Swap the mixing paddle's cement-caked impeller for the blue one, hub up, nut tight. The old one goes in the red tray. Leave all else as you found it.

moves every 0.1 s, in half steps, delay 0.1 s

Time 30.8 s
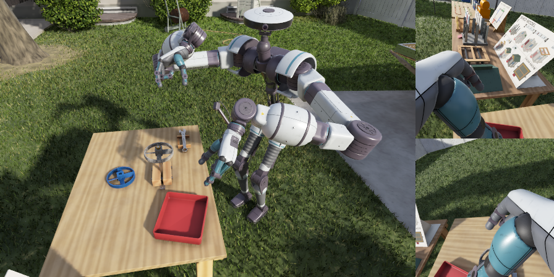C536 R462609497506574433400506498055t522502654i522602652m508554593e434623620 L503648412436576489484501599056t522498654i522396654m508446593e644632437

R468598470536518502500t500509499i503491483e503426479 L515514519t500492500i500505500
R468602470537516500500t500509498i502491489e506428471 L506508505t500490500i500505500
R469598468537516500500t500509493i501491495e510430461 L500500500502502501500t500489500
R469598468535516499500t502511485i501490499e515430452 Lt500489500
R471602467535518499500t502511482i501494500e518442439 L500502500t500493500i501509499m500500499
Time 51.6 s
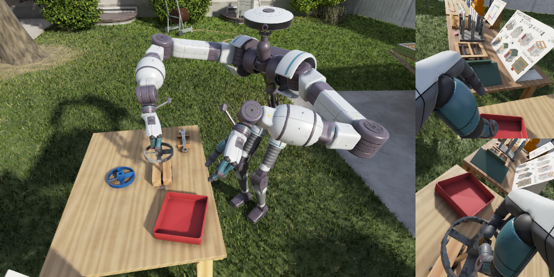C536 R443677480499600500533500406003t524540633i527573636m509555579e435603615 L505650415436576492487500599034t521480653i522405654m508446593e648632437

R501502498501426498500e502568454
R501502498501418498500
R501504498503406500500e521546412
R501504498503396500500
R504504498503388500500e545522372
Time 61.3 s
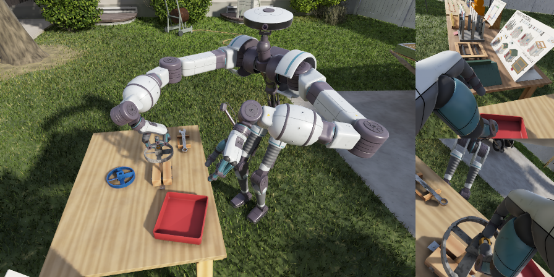C536 R445677480500600499593500537004t525540633i527573636m509555579e453617570 L504650415436576492487500599034t521480653i522405654m508446593e648631437

R501504498502502501500t500503499i500497499
R501504498502504501500t500499500i500501500
R500504497500510500500
R498504499501522498500t500499500i500501500
R498502499501540498500t500498500i500501500e477502536
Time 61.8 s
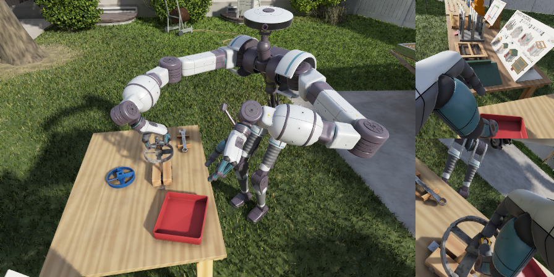C536 R445677479500600500596500527006t525539633i527575636m509555579e451617572 L505650415436576492487500599034t521480653i522405654m508446593e648631437

R497500500501572498500t500496500i499503500
R494498500500600500500t500493500i499508499m500499504e444498610
R492494503498616499500t499493500m500499508
R493492505496618499500t499497500i499504499m500498509e445480640
R498496506497612497500t499501500m500500508e457472629
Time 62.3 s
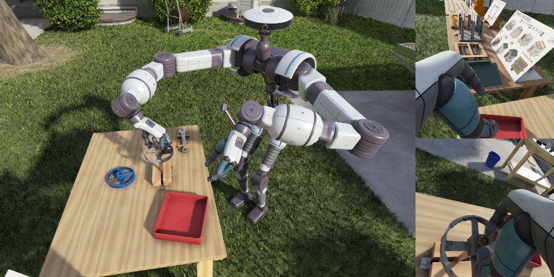C536 R443677479498600502588502452016t525532633i526583635m509554586e440616596 L504650415436576492487500599034t521480653i522405654m508446593e648631437

R500496503496602499500t500503500i500499500m500500506
R500496500496592499500t500502500e482450588
R500500500496580499500
R499498502496572499500m500500501e500426543
R500498503496568499500
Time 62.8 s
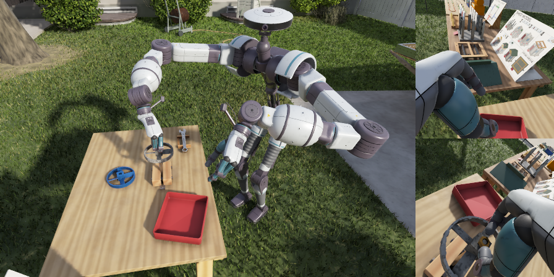C536 R443677480500600501530501405013t524534633i526582635m509554592e436603614 L504650415436576492487500599034t521480653i522405654m508446593e648632437

R500496503497564500500
R503500503498560499500e520414496
R502498501500558500500e520426489
R499500502500558500500e512460492
R500500503500562503500e500504497
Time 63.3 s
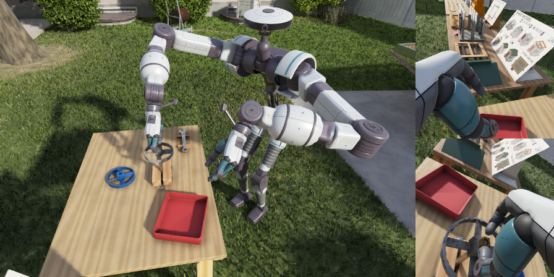C536 R443676481501600500473501404013t524534633i526582635m509554592e439585614 L505650415436576492487500599034t521480653i522405654m508446593e648632437

R500504503500568503500e494528492
R499498502499572502500
R500498500500580500500
R503502503502594501500e521486430
R504502501502606501500e532480406
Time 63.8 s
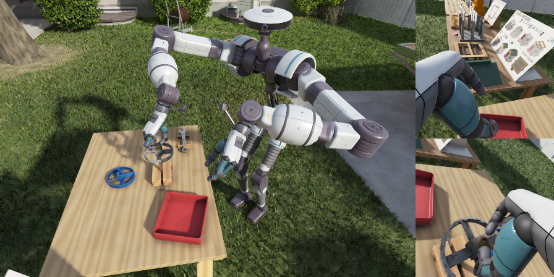C536 R443677482501600500423501436013t524534633i526582635m509554592e440587607 L504650415436576492487500599034t521480653i522405654m508446593e648632437

R506500500503614503500
R504504501504618501500e544498382
R504504501504620501500
R504502501504620501500e549522386
R507506501504620501500
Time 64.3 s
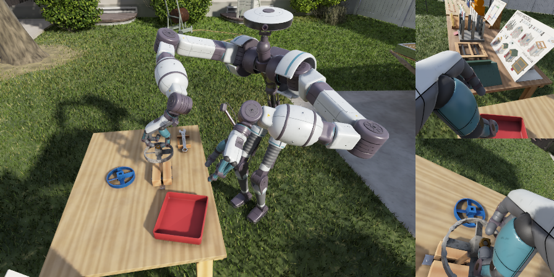C536 R444677482500600498408501540013t524534633i526582635m509554592e450588582 L504650415436576492487500599034t521480653i522405654m508446593e648632437

R507502498504598501500
R506504500504556501500e524524452
hold
hold
hold
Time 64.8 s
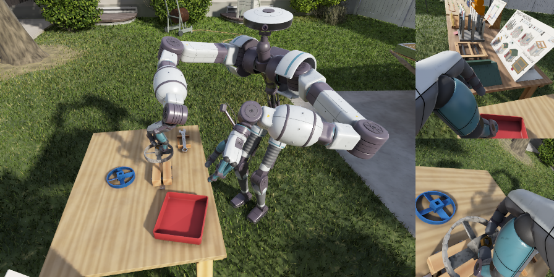C536 R444677482499600500428499569013t524534633i526582635m509554592e455593571 L504650415436576492487500599034t521480653i522405654m508446593e648632437

hold
hold
R500500497500496497500t500503500i500497500
R500500500500492497500t500504500i501495500
R500498500500492500500t500504500
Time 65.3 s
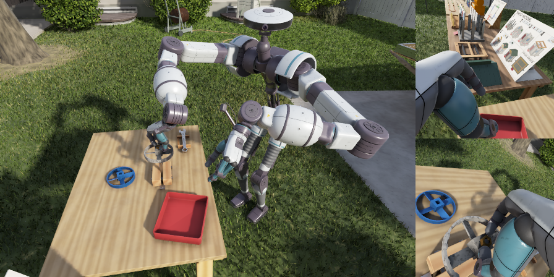C536 R445677481500600500426500567010t524536633i526579635m509554592e454593572 L504650414436576492487500599034t521480653i522405654m508446593e648632437

R502500501500494500500t500503500i501495500
R500500500500490500500i500496500
R500502500500482500500t500502500i500496500
R499500502500464500500t500498500i499500500
R497500500500446500500t500502498i501497498m500500499e483478538
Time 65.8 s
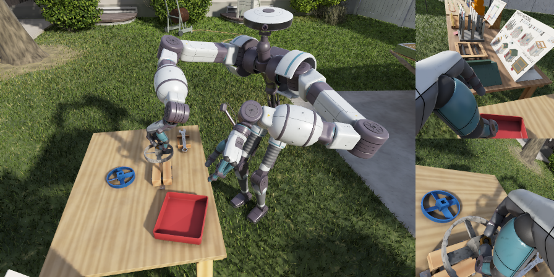C536 R444677482500600500414500552006t525539633i526575635m509554592e453591575 L504650415436576492487500599034t521480653i522405654m508446593e648632437

R497500500500420500500t500506497i501493497m500500496
R496500499498400499500t501509496i502490495e465472583
R496498499498388499500m500500496
R496498499497386500500t502509497i502490496m500500496e458488609
R496500499497386500500m500500496
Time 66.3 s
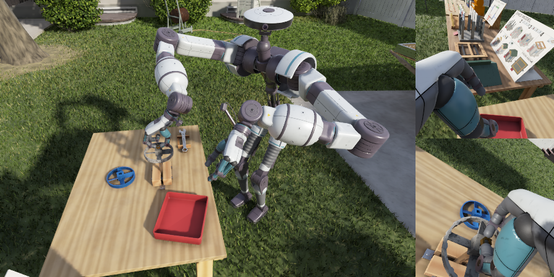C536 R444677481500600501406500467003t524540633i527574635m509554586e445586594 L504650415436576492487500599034t521480653i522405654m508446593e648631437

R497498497498388499500m500500496e464510606
R497500497498398499500t501510496m500500496
R497500497497410497500e483504565
R497500497497420497500m500500496
R497500497497428497500e491508535
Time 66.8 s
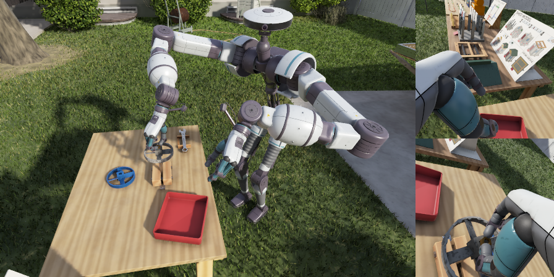C536 R443677481499600501459501409003t524540633i527573635m509554581e439588613 L504650415436576492487500599034t521480653i522405654m508446593e648631437

R497502497497436497500t502511495i502489495m500501498
R498500496498440499500
R497502497500442497500e489540509
R500502497500442497500
R500502497500442497500e490560496
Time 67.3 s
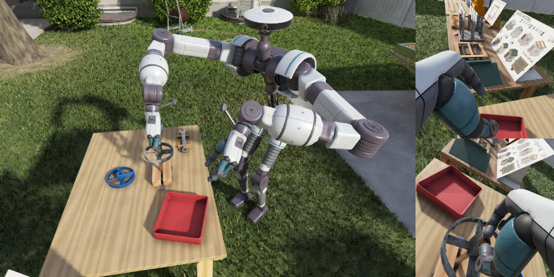C536 R443677480500600500510500401003t524540633i528573636m509555579e436596616 L505650415436576492487500599034t521480653i522405654m508446593e648632437

R500502497500442497500
R500502497501436498500
R500502497500426500500e501570459
R500502497500418500500
R501504498501408498500e518550418
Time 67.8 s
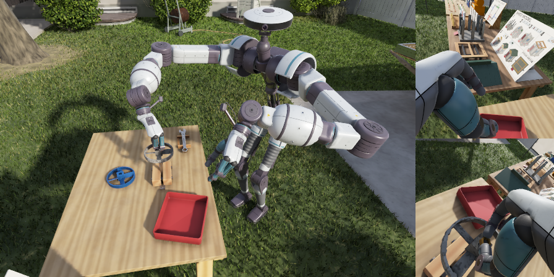C536 R444677480499600499560500420003t525540633i528573636m509555579e436612609 L504650415436576492487500599034t521480653i522405654m508446593e648632437

R503504497503400500500
R503504497503392500500e542526375
R504504498503388500500
R504504498503384500500e562502361
R503504500504386501500
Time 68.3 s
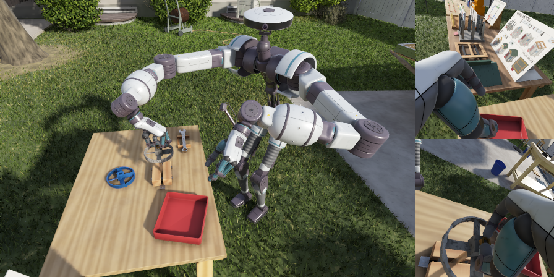C536 R445677479501600498600499510003t525540633i528573636m509555579e446619582 L504650415436576492487500599034t521480653i522405654m508446593e648632437

R503504500504416501500
R501502498504460501500 L498496499500500500500
R500504500504490501500
hold
hold
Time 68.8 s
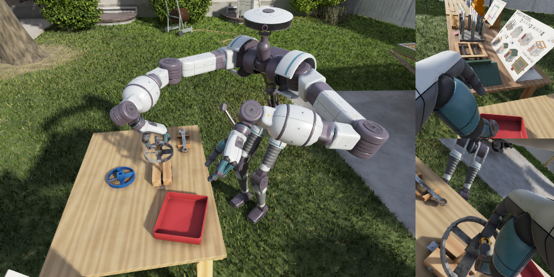C536 R445677480501600499593499537003t525540633i528573636m509555579e452618570 L504650415436576492487500599034t521480653i522405654m508446593e648632437

Rt501507497i501493496m500501499 L501502498
R498504499502502501500t500502499i500498499m500500499 L501502498
R498504499502504501500t500499500i500501500m500499500
R498502499502510501500m500499501
R498502499502524501500t500498500i500501500e489496519
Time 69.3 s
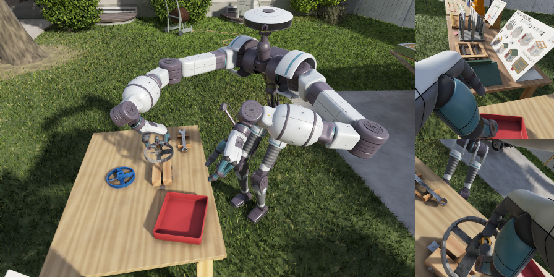C536 R445677479500600500595500533005t525539633i528575636m509555579e452618570 L505650415436576492487500599034t521480653i522405654m508446593e648632437

R498502499501540498500i500501500
R497500500500572500500t500496500i500504500e458500572
R496500502500600500500t500494500i499508499m500500505
R492494503498616499500t499495501i498507499m500500507e437494636
R493494505497618497500t499498501i498503500m500500507e445484640
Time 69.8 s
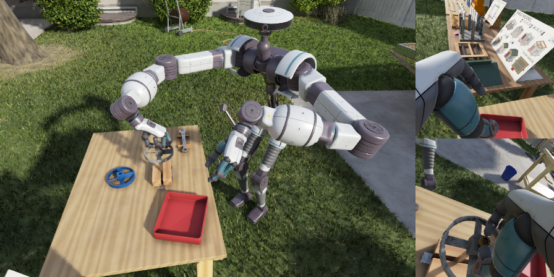C536 R444677479499600501596502471014t525533633i527582635m509554584e442618589 L504650415436576492487500599034t521480653i522405654m508446593e648632437

R495494503497612497500t500501500m500500507e457472629
R499496502496602499500m500500506
R499498502496592499500m500500505e481454589
R500498503496580499500t500501500
R500498503496572499500e499430544
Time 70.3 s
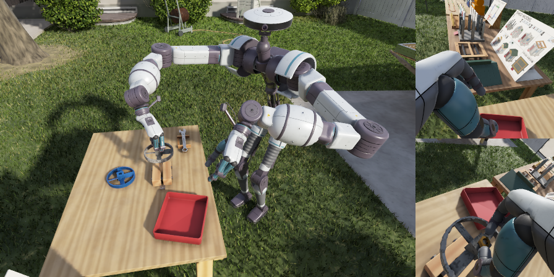C536 R443676480500600501542501409013t525534633i526582636m509554592e435607613 L505650415436576492487500599034t521480653i522405654m508446593e648632437

R500500503498568499500
R499498502497564500500
R502500501499562502500e517416499
R502500501499560502500
R502498501500560500500e510464495
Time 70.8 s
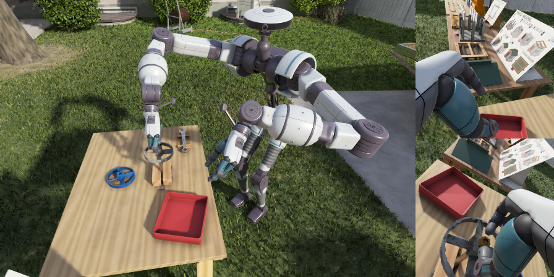C536 R443676480500600500482500402013t524535633i526582636m509554593e438588615 L505650415436576492487500599034t521480653i522405654m508446593e648632437

R500500503500564500500e502498491
R500502503500570500500
R499498502500574503500
R502500501502584501500e517480446
R503500500502594501500
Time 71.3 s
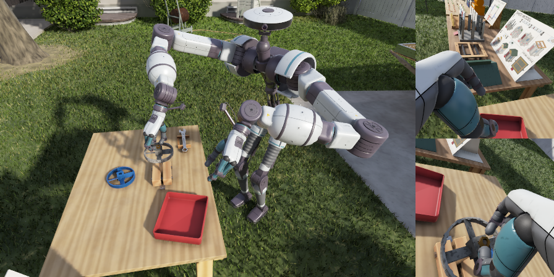C536 R443677481501600500433501426013t524535633i526582636m509554593e440586610 L504650415436577492487500599034t521480653i522405654m508446593e648632437

R506498500502604501500e534476405
R504500501503612503500
R504500501503618503500e546496383
R504504501504620501500e547516382
R506504500504620501500e549524386
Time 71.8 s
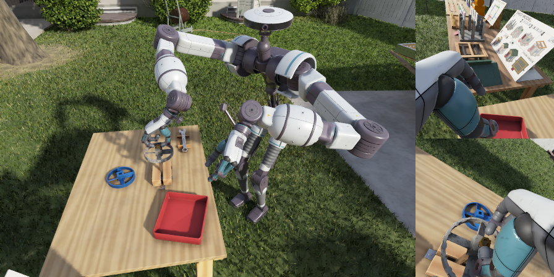C536 R444677482501600498401501513013t524535633i526582636m509554593e449585586 L505650415436577492487500599034t521480653i522405654m508446593e648632437

R507504498506618500500
R507508501506594500500e537538418
R504500498504552501500
R502496501503516500500
hold
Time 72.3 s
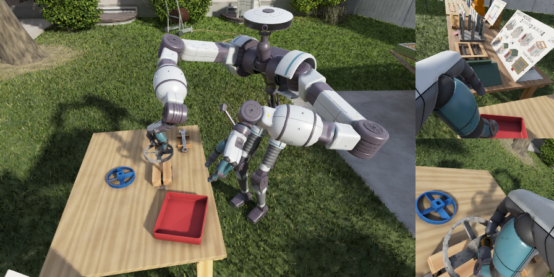C536 R444677481500600500428500569013t524535633i526582636m509554593e456590571 L504650414436577492487500599034t521480653i522405654m508446593e648632437

hold
hold
hold
R501502498500488500500t500503500i501496500
R500500500500480500500t500504500i501495500
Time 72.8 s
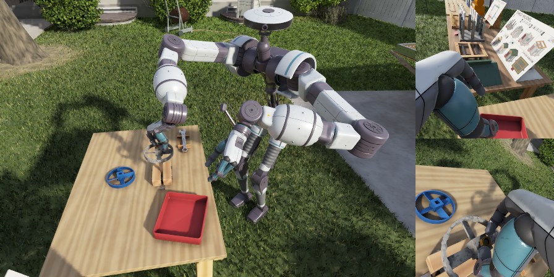C536 R445677481500600500426500567012t524535633i526581636m509554593e455590571 L504650414436577492487500599034t521480653i522405654m508446593e648632437

R499498502500482500500i501495500
R499498502500490500500i500495500
R500500500500488500500t499502500i500495500
R498500499500482500500i500495500
R500500500500466500500t500500499i500498499e490484523
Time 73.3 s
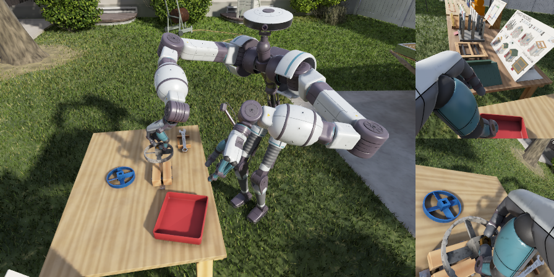C536 R444677482500600500417500556005t524539634i526575636m509554593e454589574 L504650415436576492487500599034t521480653i522405654m508446593e648632437

R497500500500448500500t501503498i501494497m500500497
R497500500500422500500t502507496i502491495m500499496e474474560
R497502500498402499500t501508496i502490494
R498498499497392500500t501510497i502489495m500500496e460480598
R497500497497392500500m500500496
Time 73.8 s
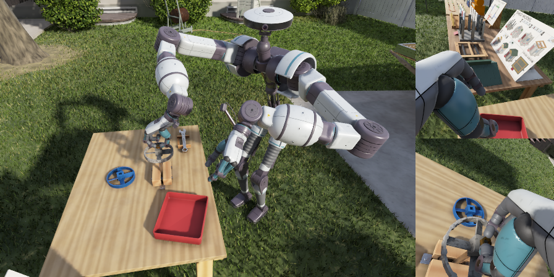C536 R444677482500600501400500491003t524540632i527573635m509554588e447584590 L505650415436576492487500599034t521480653i522405654m508446593e648632437

R497500497498392499500m500500496e461506603
R497500497498392499500m500500496e464514599
R497500497498400499500
R497500497497412497500m500500496e482508564
R497500497497422497500e488506548
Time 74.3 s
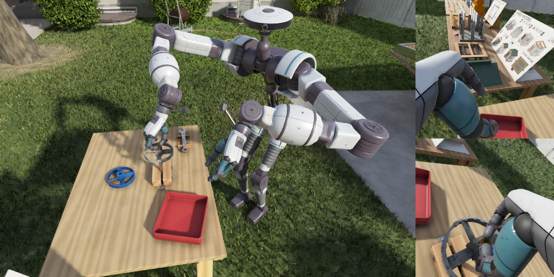C536 R443677481500600501449501414003t524540633i527573636m509554582e440586611 L504650415436576492487500599034t521480653i522405654m508446593e648632437

R497500497498430499500m500501497
R500500497498438499500
R497500497498442499500e487538518
R498502496498442499500m500501499e483568514
R498502496500440497500e478606513
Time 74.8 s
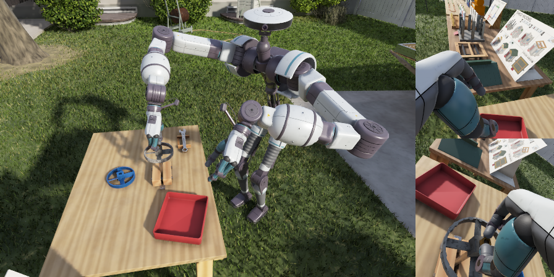C536 R443677480499600500501500400004t524539633i527573636m509555579e437593616 L505650415436576492487500599034t521480653i522405654m508446593e648632437

R498502499500438497500e480628504
R498502499500436497500e489632488
R500502497501428498500e502634467
R500504497501418498500e514634441
R498504499501434498500e519600442
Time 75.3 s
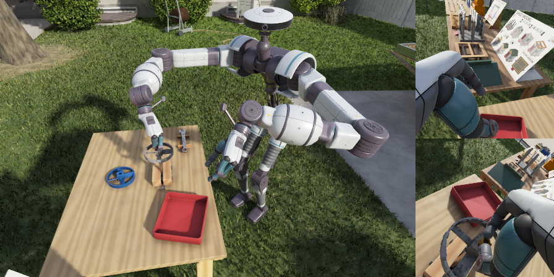C536 R444676479500600499559500419004t525539633i527573636m509556579e435625611 L505650415436576492487500599034t521480653i522405654m508446593e648632437

R498504499501466498500
hold
hold
R499504502501500498500
hold
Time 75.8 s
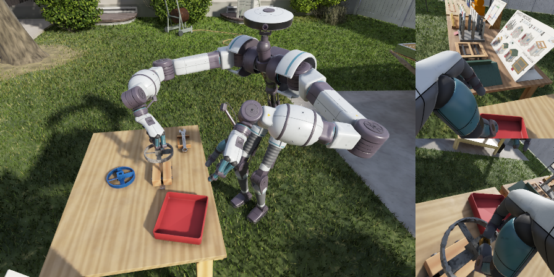C536 R444676479500600499565499424004t525540633i527573636m509556579e437631607 L505650415436576492487500599034t521480653i522405654m508446593e648631437

hold
Rt500507497i501493496
R498504499503502500500t500502499i500498499
R498504499503504500500t500499500i500501500
R498504499500510500500
R499504502500522500500t500499500i500501500
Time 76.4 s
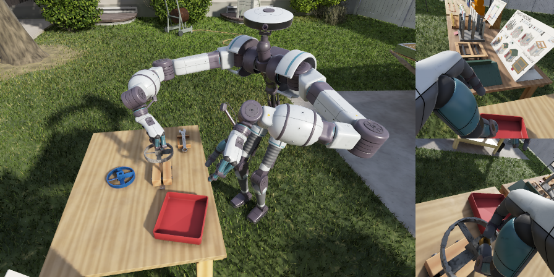C536 R444676479500600500563500422006t525539633i527574636m509556579e437631608 L505650415436576492487500599034t521480653i522405654m508446593e648631437

R499502502500538500500t500498500i500501500
R497500503500556500500t500496500i499504500
R497498503500570500500t500492502i499509500m500499505e488470550
R500496503500578500500t500495500i499509499m500498509
R502498501498578499500t500499500i500504500m500498509
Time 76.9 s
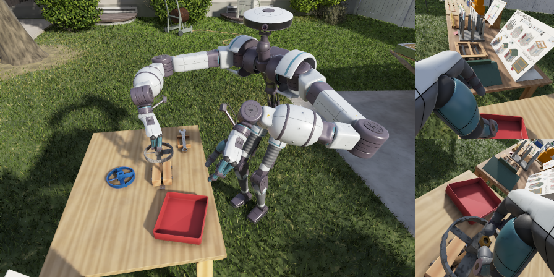C536 R443677480500600501519501402016t525532634i526582636m509554583e434625617 L504650415436576492487500599034t521480653i522405654m508446593e648631437

R502502504497578500500t499503499m500500508e497516521
R500502503499580502500i500498500m500501505e505564504
R499504504499576502500m500501504e508572488
R497498500499548502500
hold
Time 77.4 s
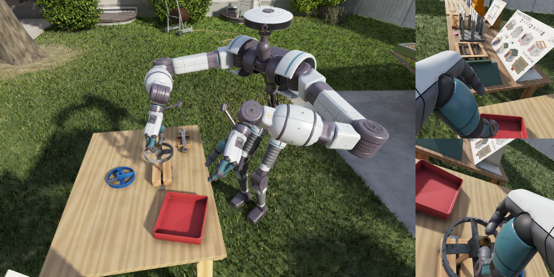C536 R443677481501600499459500409013t524535633i526582635m509554592e435634619 L504650415436577492487500599034t521480653i522405654m508446593e648632437

hold
R502500501502500501500
R500502500
Rt500499500i500499500
R500502500500494500500t500503500i500496500
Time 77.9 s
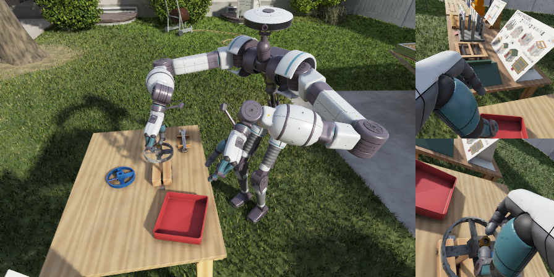C536 R443677480500600500459500409013t524535633i526581635m509554593e435634618 L504650415436576492487500599034t521480653i522405654m508446593e648632437

R500502500500488500500t500504500i500495500
R500500500500488500500i500495500
R500500500500492500500t500503500i501495500
R500500500500490500500t500497500i501495500
R498500499500486500500i501495500
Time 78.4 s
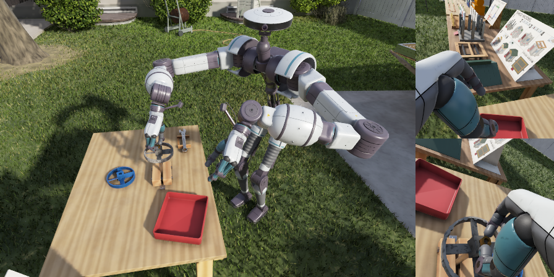C536 R443677480500600500468500405007t524537633i527574636m509554593e435634619 L505650415436576492487500599034t521480653i522405654m508446593e648632437

R500500497500470500500t500501499i500498499
R501502498500454500500t501506498i501495497m500500497
R503502500501438498500t501509496i501493495m500499496e500492497
R501500498501428498500t501508497
R503498497500422500500t501508498i502491496m500500496
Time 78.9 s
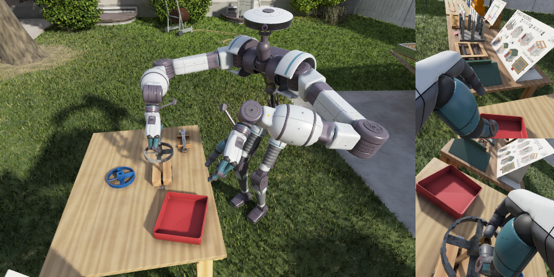C536 R443677480499600501515501401004t524539632i527573635m509554589e435634618 L504650415436576492487500599034t521480653i522405654m508446593e648632437

R503500497498418499500m500500496
R501500498500416497500m500500496e513514442
R501500498501410498500i501490496m500500496
R504500498500406500500i501491496m500500496
R504500498500404500500
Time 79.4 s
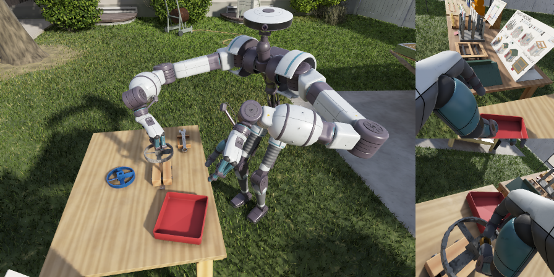C536 R444677479500600499579499439003t524539633i527573636m509554582e439637603 L505650415436577492487500599034t521480653i522405654m508446593e648632437

R504502498502402501500m500500497e533474391
R503502500502402501500e539458388
R503498500502412501500m500501498
R500486500503444503500
R500474500
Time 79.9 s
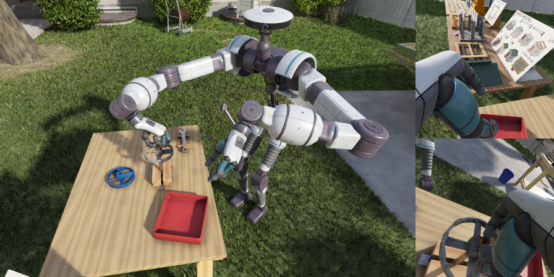C536 R445675479501600499600499501004t524539633i527572635m509555579e447631580 L505650414436577492487500599034t521480653i522405654m508446593e648631437

R499462502503496503500
R499462502
R499478502
hold
hold
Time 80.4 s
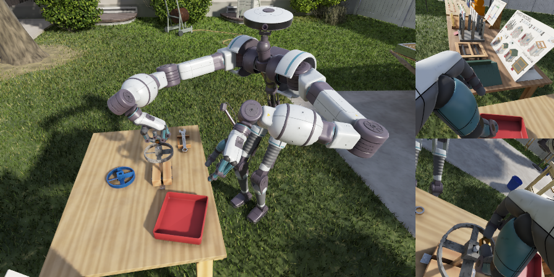C536 R445669479500600500600500501004t524539633i527572635m509555579e448628579 L505650415436576492487500599034t521480653i522405654m508446593e648631437

hold
hold
hold
hold
R500498503
hold
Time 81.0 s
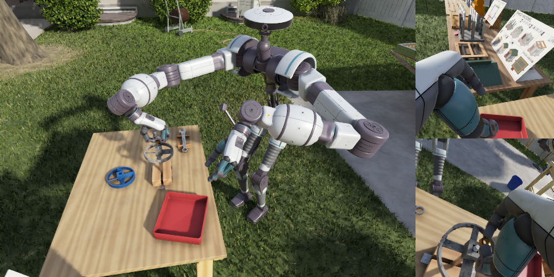C536 R445669479500600500600500501004t524539633i527572635m509555579e448628579 L505650415436576492487500599034t521480653i522405654m508446593e648631437

hold
hold
hold
Le494518500
Re499494502 Le492536503
Le490550505
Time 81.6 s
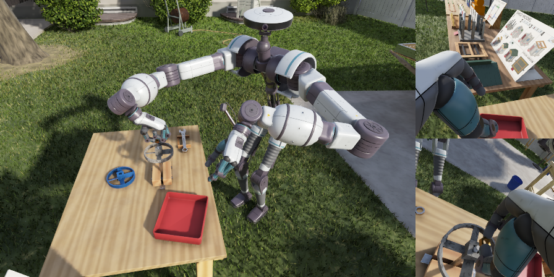C536 R445669480500600500600500501004t524539633i527572635m509555579e447628579 L505650415436576492487500599034t521480653i522405654m508446593e647635438

Le488546505
Le486548507
Le483552507
Le481556510
L499504502e480558511
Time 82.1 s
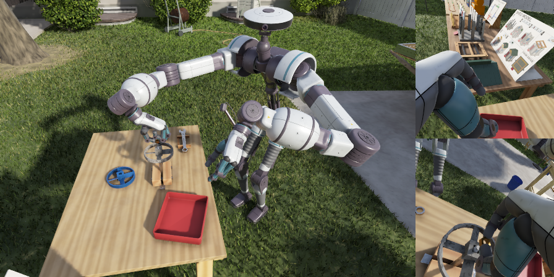C536 R445669480500600500600500501004t524539633i527572635m509555579e447627579 L505650415436577492487500599034t521480653i522405654m508446593e644647439

R500500500 Le478558513
Le475560513
L500504500e473566516
Rt501509496m500501499 Le467566519
Le465566522
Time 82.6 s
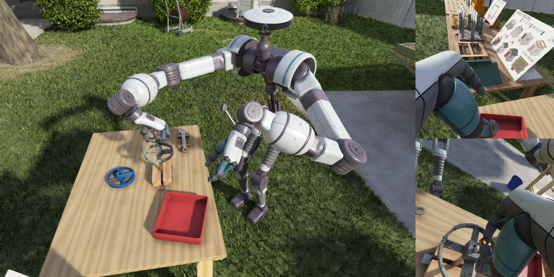C536 R445669480500600500600500501004t524539633i527572635m509555579e447627579 L505650415436576492487500599034t521480653i522405654m508446593e638662443

L499502502e459568526
Le455570527
L497500500500500500500e453568530
Le448568532
L499500502e444566537
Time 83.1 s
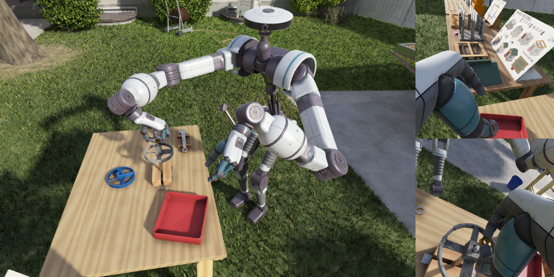C536 R445669480500600500600500501004t524539633i527572635m509556578e447627579 L504650415436576492487500599034t521480653i522405654m508446593e627679450

Le442564540
L499500502e441560541
Le438556541
Le435554544
L497500500e432550547
